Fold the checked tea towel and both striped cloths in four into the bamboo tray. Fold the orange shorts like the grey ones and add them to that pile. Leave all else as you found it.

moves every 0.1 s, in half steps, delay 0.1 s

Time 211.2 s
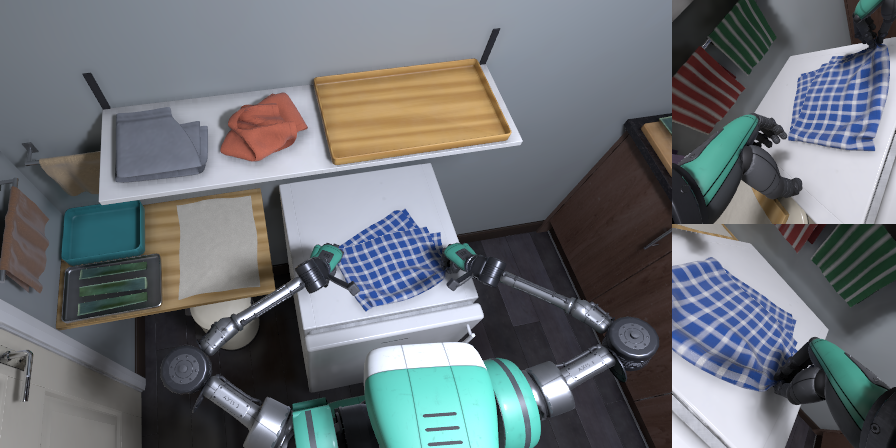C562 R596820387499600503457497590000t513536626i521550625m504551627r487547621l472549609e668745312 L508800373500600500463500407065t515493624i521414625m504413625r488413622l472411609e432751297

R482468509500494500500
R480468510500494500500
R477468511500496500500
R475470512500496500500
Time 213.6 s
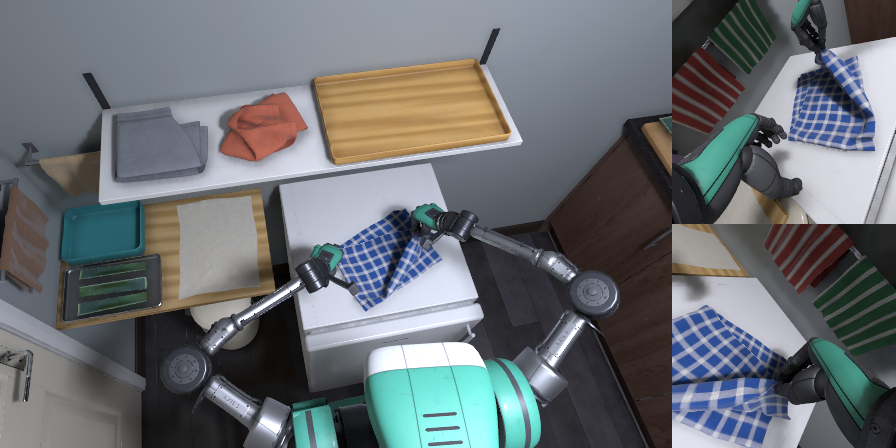C562 R573804408498600503445497583000t513536626i521550625m504551627r487547621l472549609e646729332 L508800373500600500463500407065t515493624i521414625m504413625r488413622l472411609e432751297

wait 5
R498502505
R496506511499500498500
R495510518
R495512522
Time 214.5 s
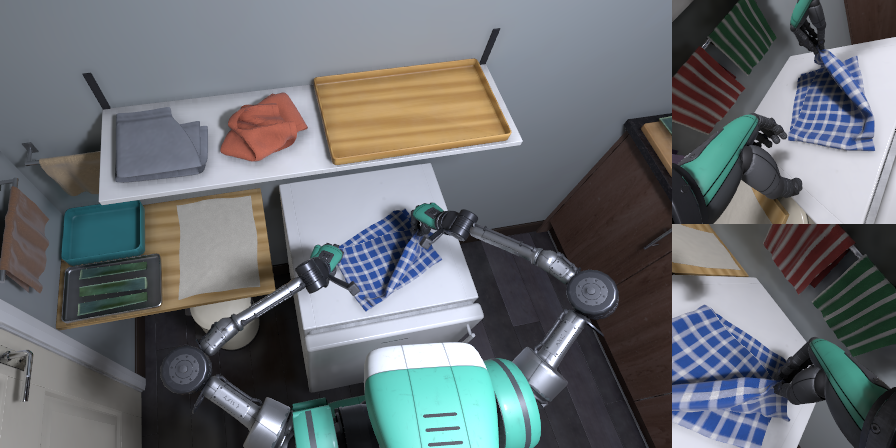C562 R573805410498600502445497583000t513536626i521550625m504551627r487547621l472549609e645729333 L508800373500600501463500407065t515493624i521414625m504413625r488413622l472411609e432751297

R497516526
R499520525503498501500
R501522520
R503522512
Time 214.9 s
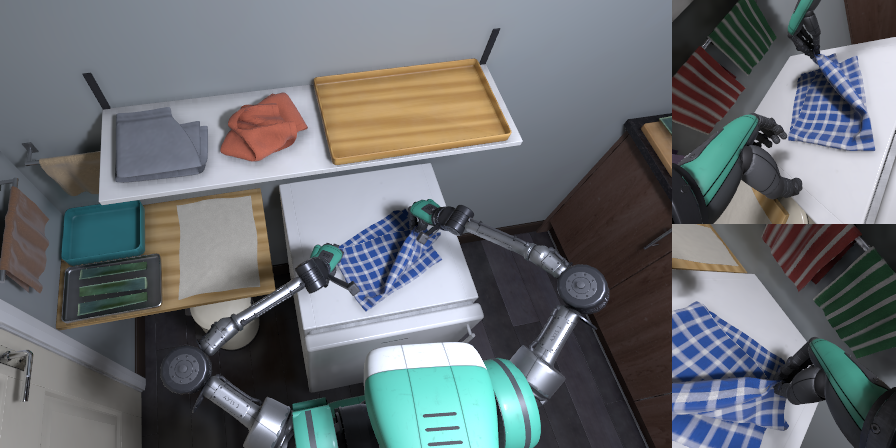C562 R572808415499600502444497583000t513536626i521550625m504551627r487547621l472549609e642731336 L508800373500600500463500407065t515493624i521414625m504413625r488413622l472411609e432751297

R506522504
R510524497
R514526493
R518526491
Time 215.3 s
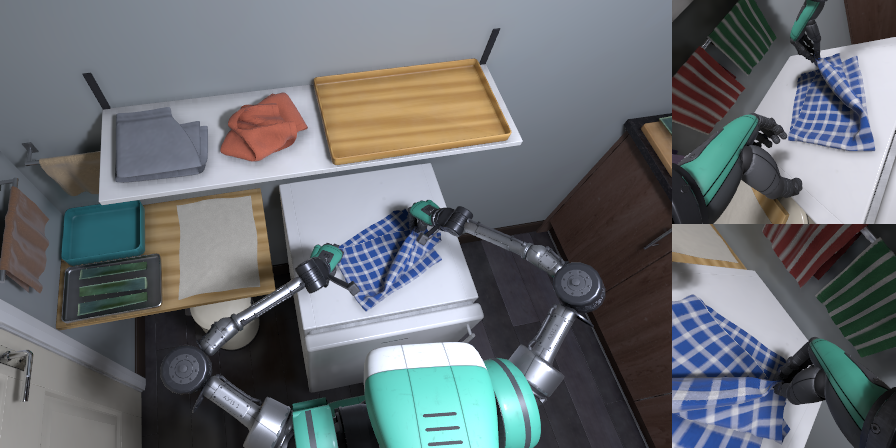C562 R573813416499600503444497583000t513536626i521550625m504551627r487547621l472549609e641733338 L508800373500600500463500407065t515493624i521414625m504413625r488413622l472411609e432751297

R521524488
R523526484
R522524485
R521524483
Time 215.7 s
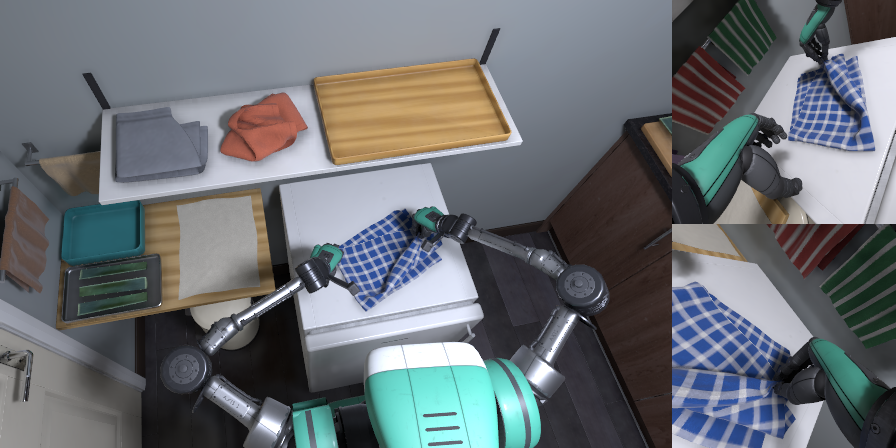C562 R577819414498600503444496583000t513536626i521550625m504551627r487547621l472549609e644735336 L508800373500600500463500407065t515493624i521414625m504413625r488413622l472411609e432751297

R521524483
R521522483
R518522482
R518520482
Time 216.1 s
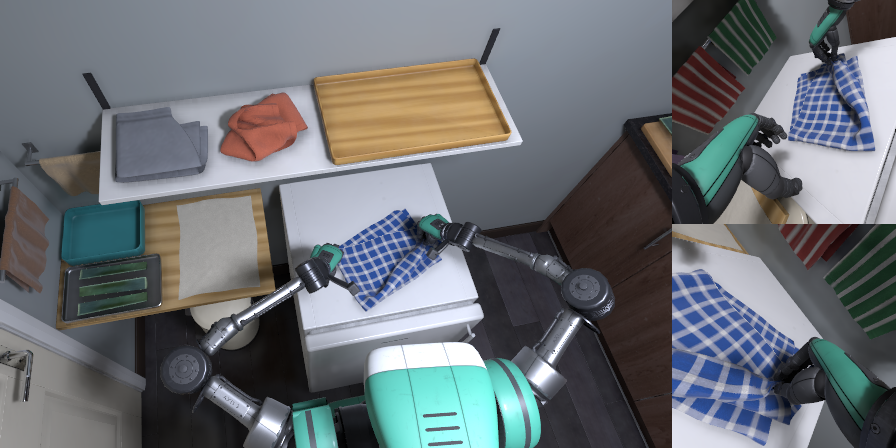C562 R582824410498600503444496583000t513536626i521550625m504551627r487547621l472549609e647736335 L508800373500600500463500407065t515493624i521414625m504413625r488413622l472411609e432751297

R517518481
R519518480
R517516481
R515514484
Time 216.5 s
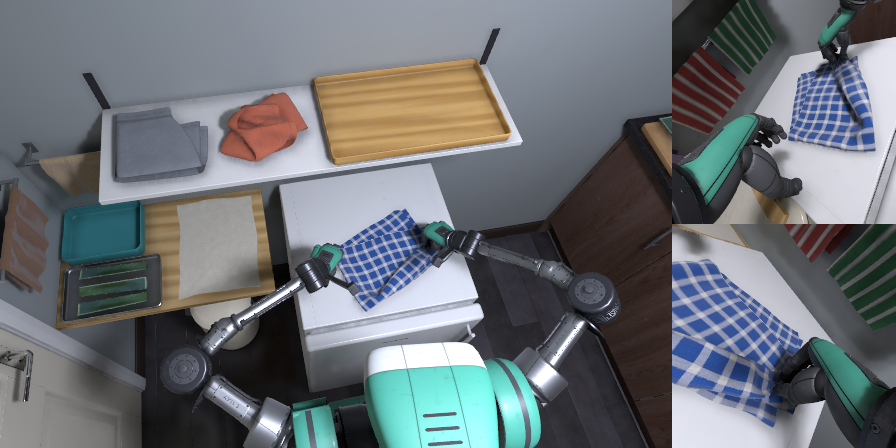C562 R585828406498600503444496583000t513536626i521550625m504551627r487547621l472549609e651737333 L508800373500600500463500407065t515493624i521414625m504413625r488413622l472411609e432751297

R510510489
R506506490
R505504496
hold
